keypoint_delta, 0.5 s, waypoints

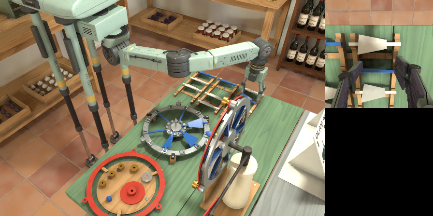R 386 855 982, 0 100 0, 80 0 -60, 71. Base. Camera 907, -3 69 72, 100 5 0

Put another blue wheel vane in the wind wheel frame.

R492496490500500500501500501 B500500500
